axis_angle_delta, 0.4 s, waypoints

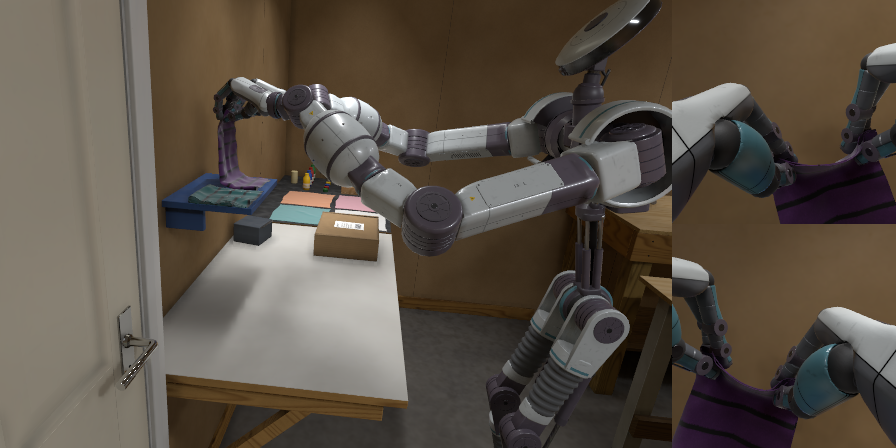R 986 -106 1360, 70 38 -60, 65 -1 76, 0, tips 20 48 154, 30 62 155, 6 61 155. L 989 -4 1366, 70 -37 -60, -65 0 -76, 0, tips 21 -46 153, 31 -61 154, 6 -59 154. Base. Camera 600 1290 1509, 5 -95 -32, -99 -7 7

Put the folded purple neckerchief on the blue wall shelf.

right position: 5.1 0.0 -6.6; rotation: 0.01 -1.00 0.04 6.9; thumb: 0.5 3.2 -1.3; index: -0.2 -2.2 -1.0; middle: 0.1 -1.0 -0.6
left position: 4.8 0.0 -6.7; rotation: 0.00 -1.00 -0.01 7.3; thumb: 0.3 -3.0 -1.2; index: -0.3 2.0 -0.9; middle: 0.1 0.8 -0.4
base: 0.0 0.0 0.0
